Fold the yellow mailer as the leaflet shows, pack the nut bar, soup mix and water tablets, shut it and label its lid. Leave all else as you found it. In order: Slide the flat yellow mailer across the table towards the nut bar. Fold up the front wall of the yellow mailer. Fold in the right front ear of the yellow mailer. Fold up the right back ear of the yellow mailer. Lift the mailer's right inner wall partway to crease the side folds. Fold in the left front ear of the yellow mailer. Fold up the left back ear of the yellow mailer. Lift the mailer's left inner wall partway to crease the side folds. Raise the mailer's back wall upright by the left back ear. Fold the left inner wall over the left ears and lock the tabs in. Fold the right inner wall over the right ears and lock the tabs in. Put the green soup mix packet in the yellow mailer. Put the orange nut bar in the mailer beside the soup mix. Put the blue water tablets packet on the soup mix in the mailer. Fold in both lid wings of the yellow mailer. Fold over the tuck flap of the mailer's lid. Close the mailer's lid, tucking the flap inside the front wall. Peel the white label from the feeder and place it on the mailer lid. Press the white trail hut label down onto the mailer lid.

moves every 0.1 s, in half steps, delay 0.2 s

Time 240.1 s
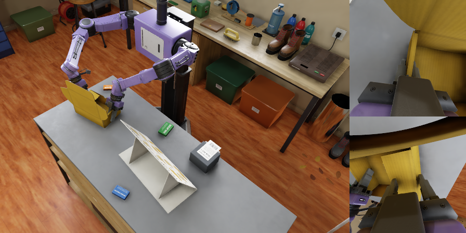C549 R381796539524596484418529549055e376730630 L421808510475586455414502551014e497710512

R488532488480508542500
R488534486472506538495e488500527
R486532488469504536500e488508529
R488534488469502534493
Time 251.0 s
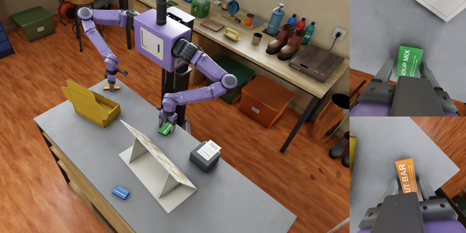C549 R412811583490599499491500600057e373719643 L505811498495599491415500553072e587744527

R500500500500500500497 L500500500500500500497
hold
R500500500500500500497 L500498500500500500497
R500500500 L500500500
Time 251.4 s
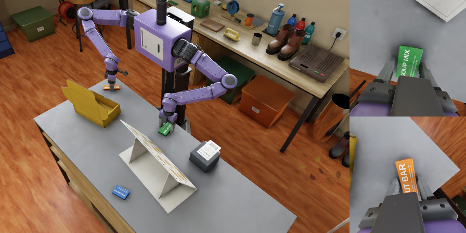C549 R412811583490599499491500600051e373719643 L505811498495599491415500553066e587743527

R500500500500500500497 L500500500500500500497
hold
R500500500500500500497 L500500500500500500497
hold
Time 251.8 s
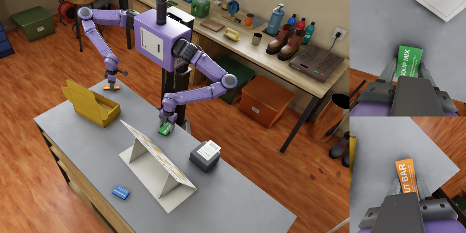C549 R412811583490599499491500600045e373719643 L505811498495599491415500553060e587743527

R500500500500500500497 L500500500500500500497
hold
R500500500500500500497 L500500500500500500497
hold
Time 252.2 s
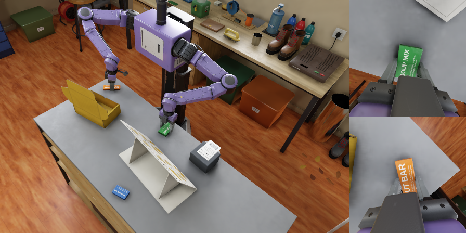C549 R412811583490599499491500600040e373719643 L505811498495599491415500553054e587743527

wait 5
R500472500 L500472500
R500444500 L500444500
R500410500e504452527 L500410500e507508509
R498394502e505448535 L498396502
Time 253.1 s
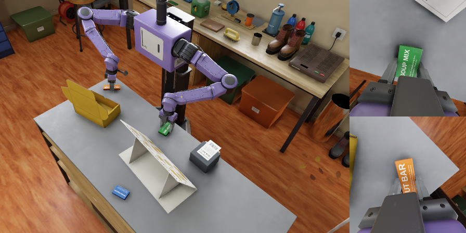C549 R412809582490599499491500600040e373718643 L505809498495599491415500553053e587743527

R482396497500498500500e507454537 L483396506
R465406491500492500500e504464541 L460408510
R443432486502480500500e500484540 L433432517
R430454482502468500500e497502538 L412456520
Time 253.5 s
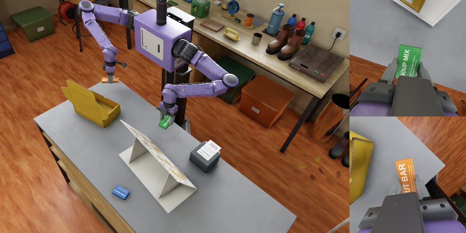C549 R410791582490599498489500599040e374709650 L503791499494599491415500553053e586741525

R418474480502460500500e493516537 L395476525
R408484477500456500500e493522531 L381488527
R400490476500456500500e494526527 L372494530500498502500e357364443
R396492475500456502500e495526521 L366496531e347394456
